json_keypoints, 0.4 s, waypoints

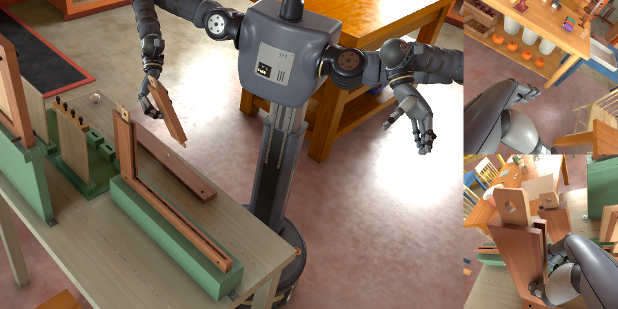R 415 -214 309, 8 80 -59, 92 -29 -26, 19, tips 15 29 124, 20 63 126, 4 63 125, -13 58 122, -28 59 109. L 373 469 516, 84 5 -54, 25 -92 31, 96, tips 15 12 123, 21 -106 124, 4 -106 125, -13 -107 122, -28 -104 102. Base. Camera 1399 510 1194, -69 -33 -65, -51 86 10
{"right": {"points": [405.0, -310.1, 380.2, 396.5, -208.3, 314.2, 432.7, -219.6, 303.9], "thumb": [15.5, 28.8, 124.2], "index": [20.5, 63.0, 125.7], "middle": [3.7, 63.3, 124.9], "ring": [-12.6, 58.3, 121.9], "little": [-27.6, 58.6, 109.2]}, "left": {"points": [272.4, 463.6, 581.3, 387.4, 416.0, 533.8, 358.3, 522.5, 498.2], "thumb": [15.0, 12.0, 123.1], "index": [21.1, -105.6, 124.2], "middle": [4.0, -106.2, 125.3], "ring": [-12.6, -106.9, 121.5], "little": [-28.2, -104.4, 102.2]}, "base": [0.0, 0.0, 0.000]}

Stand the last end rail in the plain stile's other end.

{"right": {"points": [506.9, -198.5, 406.9, 506.7, -99.8, 337.5, 529.3, -107.1, 331.4], "thumb": [15.7, 49.7, 117.3], "index": [20.1, 49.8, 121.4], "middle": [4.0, 58.7, 123.2], "ring": [-12.0, 53.9, 120.2]}, "left": {"points": [273.4, 465.1, 580.4, 388.5, 417.4, 532.9, 359.3, 523.9, 497.1]}}
